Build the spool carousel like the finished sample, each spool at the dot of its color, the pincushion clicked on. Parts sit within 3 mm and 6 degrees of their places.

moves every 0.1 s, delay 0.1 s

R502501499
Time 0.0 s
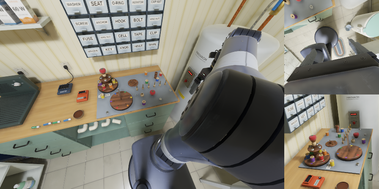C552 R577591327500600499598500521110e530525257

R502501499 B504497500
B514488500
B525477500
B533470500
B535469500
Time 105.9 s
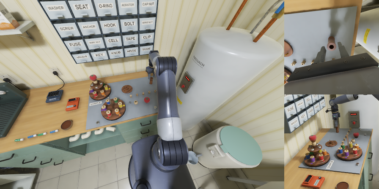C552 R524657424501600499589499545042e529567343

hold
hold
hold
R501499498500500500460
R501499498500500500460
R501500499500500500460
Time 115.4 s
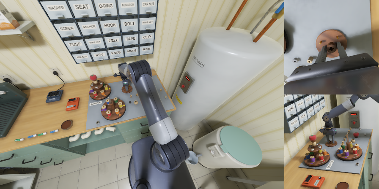C552 R465670403501600499488501599032e499568336

hold
R502498498
R501490497
R500480496501502500500
R498470490500505500500
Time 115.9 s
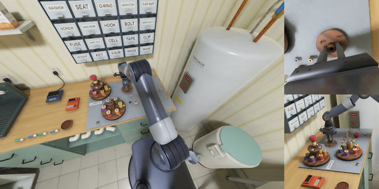C552 R465668402501600499488501599029e499567335

R497462483500507500500
R494457477500509500500
R492456473500511500500
R489457470500513500500
R488458467500513501500
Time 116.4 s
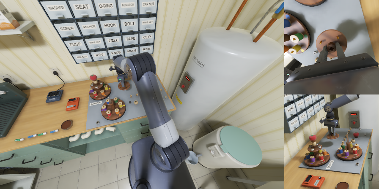C552 R461647392501600500505500600029e501554324

R487462465499513501500
R486464463499513500500
R485468461499513500500
R484472459500513500500
R484477457500513500500
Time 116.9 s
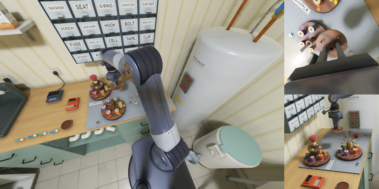C552 R453627373501600500529500596029e503541309

R483483454500512500500
R485492455499510501500
R488500459499509501500
R492507470500507500500
R496509481500504500500
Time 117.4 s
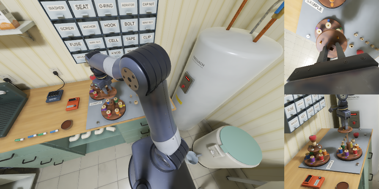C552 R444622351500600500548500588029e504534295

R499506491
R501502497
hold
hold
R502502499
R502505499
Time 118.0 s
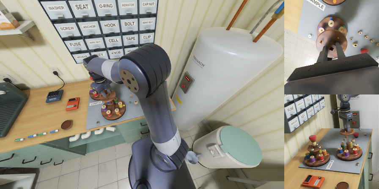C552 R443625347501600500550500587029e504534293

R502508499
R502510499
R502513499
R502517499
R501524499
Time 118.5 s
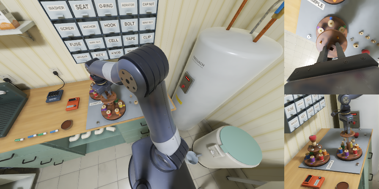C552 R444629347501600500550500587029e503535294

R501529499
R501527499
R502521499
R502516499
R501510499
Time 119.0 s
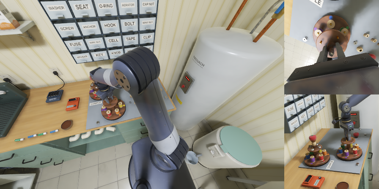C552 R444643347501600500550500587029e499538298

hold
R502501499
R502500499
R502500499500501500500
hold
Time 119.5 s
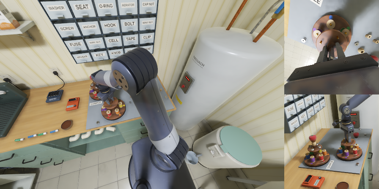C552 R444646347500600500550500587029e498538299

hold
R501500499500500500513
hold
hold
hold
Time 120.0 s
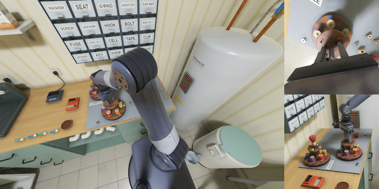C552 R444646347501600500550500586042e498539299

R502498499
R502491499
R499483500
R488479502
R475479504
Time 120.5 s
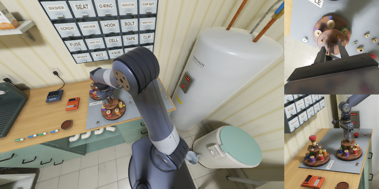C552 R443641347501600500550500586042e499538298

R463488502
R457500496500501500500
R461513486
R469522476500501501500
R481528468500501501500
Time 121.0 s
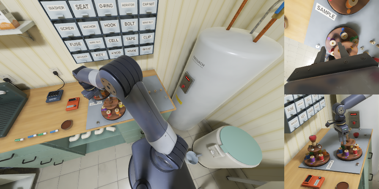C552 R423641345501600500551500586042e488544299

R491531464500502501500
R498533463
R502533464500501500500
R504532466
R504529471500501500500
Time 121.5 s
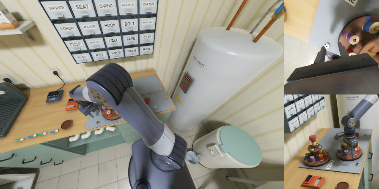C552 R419658326501600500554500584042e481547294

R504523479
R503516487
R502508494
hold
hold
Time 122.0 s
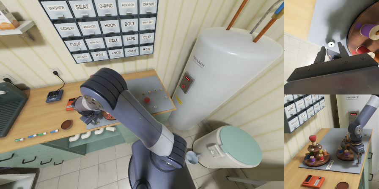C552 R420667318501600500554500584042e477549292

hold
R501507499500500501491
R500513499
R501513500
R501509500
R501505499
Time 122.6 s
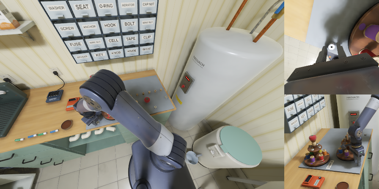C552 R420672319500600500554500584033e476551293

hold
hold
hold
R502500499500500500467
hold
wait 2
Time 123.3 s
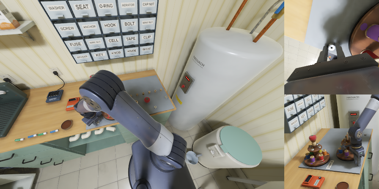C552 R420673318500600500554500584023e475551293

hold
hold
R501495500
R502487500500502500500
R504477501500504500500
R507469502500506500500
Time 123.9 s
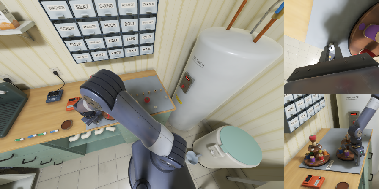C552 R420671318500600500554500584019e476550292

R511463504500509500500
R517461507500512500500
R522461512500513500500
R525464515500513500500
R527468518500513499500
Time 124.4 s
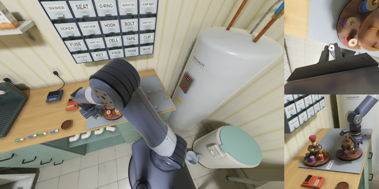C552 R426651322500600500569500572019e488540290

R530474521500513499500
R531480524500512500500
R531487524501510500500
R526494520501508499500
R518501513500505500500
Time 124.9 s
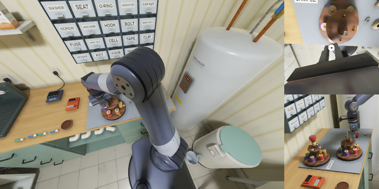C552 R441638334500600500584500555019e501534290

R510504507500503500500
R505502502
hold
hold
R502503499
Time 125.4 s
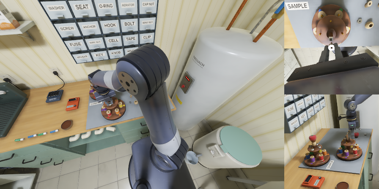C552 R446639338501600500587500550019e503534291

R502507499
R502509500
R502510499
R502510499
R501510499
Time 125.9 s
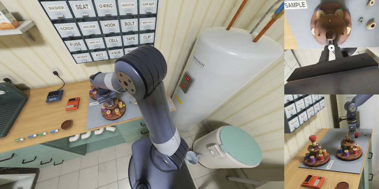C552 R447643338501600500587499550019e502534292

R501508499
R501505499
R501503499
hold
hold
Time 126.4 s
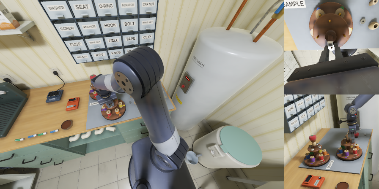C552 R446646338501600500587500550019e500535294

R501501499500500500514
hold
hold
hold
R502494500
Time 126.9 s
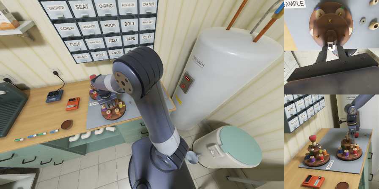C552 R446646338501600500587499550033e500536294

R502486500
R509480505501499500500
R521479512500497500500
R534487518500496500500
R543500520500495500500
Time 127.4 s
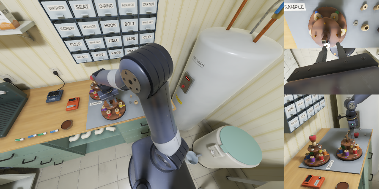C552 R452638342501600500585500553033e505533292

R545513519500494500500
R542523519500494500500
R535531521500494500500
R526537524500494499500
R518540524500494499500
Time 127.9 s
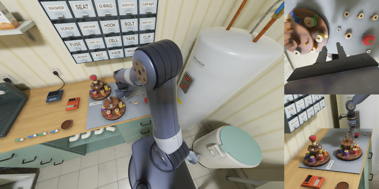C552 R473649354500600499579500561033e511533298

R510539523501495500500
R504533518501497500500
R501524510500498500500
R500515504
hold
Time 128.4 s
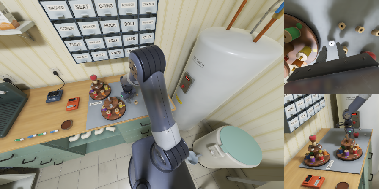C552 R476666363501600499574500567033e506543313

R501500500501500500500
hold
hold
R501507499
R501513499
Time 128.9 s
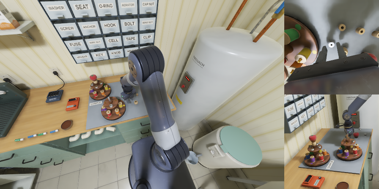C552 R476667364501600500574500567033e505544314

R501513499
R502509499
hold
hold
hold
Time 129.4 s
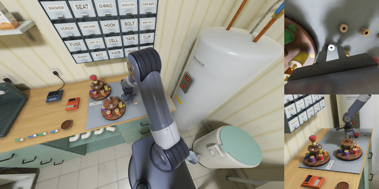C552 R476672363501600499574500567033e504546317

R501500499
R501500499500500500467
hold
hold
hold
R501498500
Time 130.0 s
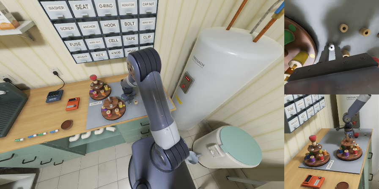C552 R476672363501600499574500567020e504546317

R501490499
R501480499500499500500
R500468498500496500500
R497458498500493500500
R493451498500490500500
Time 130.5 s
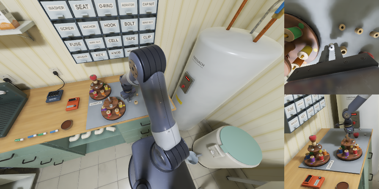C552 R475662363501600500572500570020e506542312

R487449499500489500500
R480452501500489500500
R472455502500488500500
R463463502500487501500
R456472502500487501500
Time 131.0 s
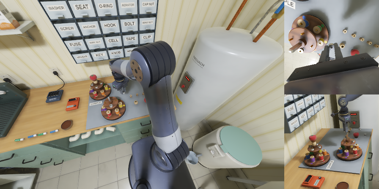C552 R464636364501600500555499583020e509536302

R452483500500487500500
R450492494500487500500
R454503482500488501500
R463510470500489501500
R479514462500491501500
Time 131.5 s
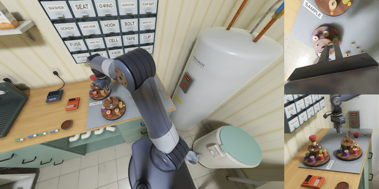C552 R438631360501600500534500594020e497541303

R493515461500493501500
R502514470500496501500
R504513483
R504508492
hold
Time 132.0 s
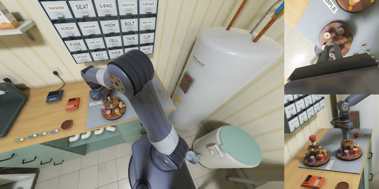C552 R435639345500600500526500597020e495539297

hold
hold
R501502499500500499500
R501505499
R501508499500500499500
R502509499
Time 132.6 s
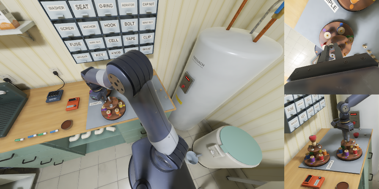C552 R435640345501600500526500597020e495539297

R501510499
R501510499
R501508499
R502505499
R502503499
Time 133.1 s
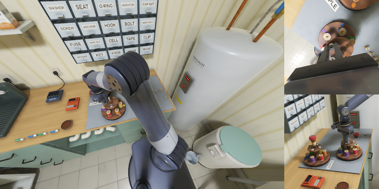C552 R435645345502600500526500597020e493541298

hold
hold
R501500499500500500513
hold
hold
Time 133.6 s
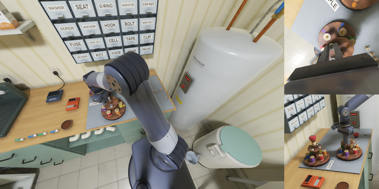C552 R435646345502600500526500597021e492541299

hold
R502498500
R502490500
R502480500
R503469503
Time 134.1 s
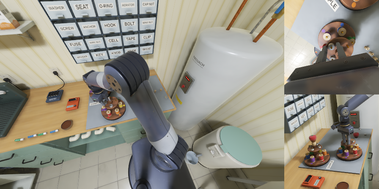C552 R435644345502600500526500597033e493541298

R506461509
R513459516
R521462521
R533473525500502500500
R542486524500505500500
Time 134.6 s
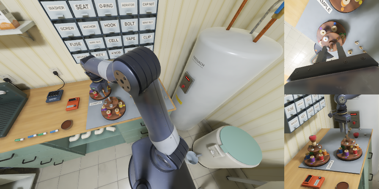C552 R440625352502600500526500597033e500537297

R548498521500509500500
R549507518500512500500
R550513516500514500500
R550516513500514500500
R550519511501516500500
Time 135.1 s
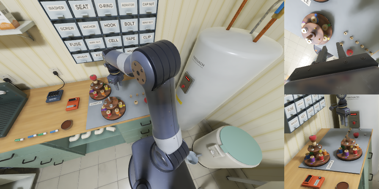C552 R464624363501600499542501591033e511533298

R550520510501516500500
R549521509500516499500
R549521508500517499500
R548522507501517500500
R549522506501517500500
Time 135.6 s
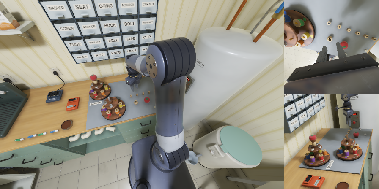C552 R490635369501600499568500574033e519532300

R549523506500517500500
R548523507500517500500
R548523506500517500500
R548522506501516499500
R549523505501515499500
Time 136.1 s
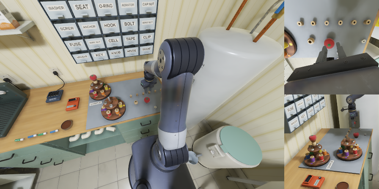C552 R516648373500600499587501549033e527534307

R550523505501514500500
R549523505500514500500
R549522505500512499500
R546521505500508499500
R541519504
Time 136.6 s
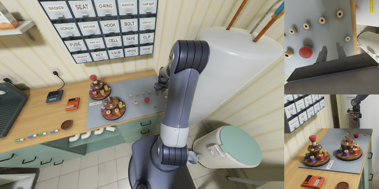C552 R542660376500600499597500524033e538539316

R531515503
R521511502
R510506500
hold
hold
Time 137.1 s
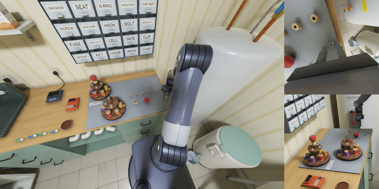C552 R556667377501600499598500522033e545544321

hold
hold
R500506499501501500500
R500513499
R500514499
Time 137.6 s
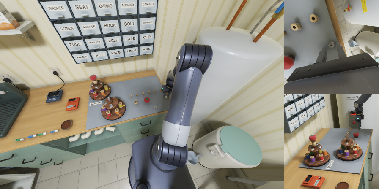C552 R555669377501600500598499521033e545544322

R501510499
hold
R501501499
hold
hold
R501500499500500500467
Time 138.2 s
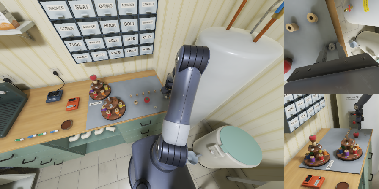C552 R555672377501600500598499521033e545546324

hold
hold
hold
R501499500
R496493499
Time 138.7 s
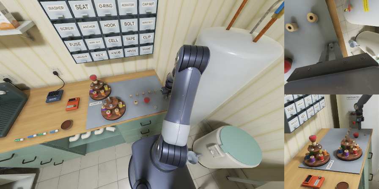C552 R555672377501600500598499521020e545546324

R489486498
R477482495
R466482493500501501500
R456482492500502501500
R452482491500503501500
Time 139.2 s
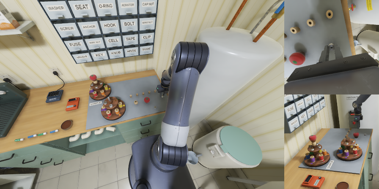C552 R543664375501600500598499520020e539542319

R450482490
R451484489500503501500
R450485489500503501500
R450485489500503501500
R450485489500503501500
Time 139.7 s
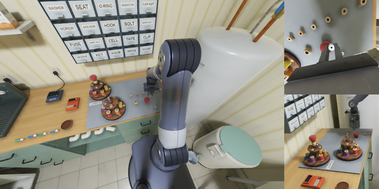C552 R515655370501600500599499515020e527536310

R450486488499503501500
R449487488499503501500
R450487489500504500500
R450487489500504500500
R450487489500503501500
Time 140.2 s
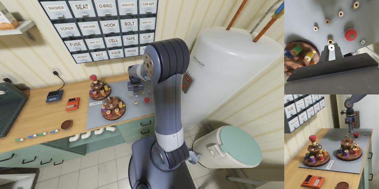C552 R488648365502600500600498508020e517534304

R449487488500503501500
R450488489500503501500
R449488489500502501500
R449488489500502501500
R453490490500502501500
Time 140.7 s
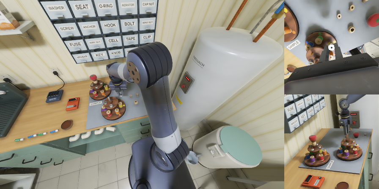C552 R459641359501600500600499503020e507536301

R458492492500502501500
R469497494
R480501496
R491502498
hold
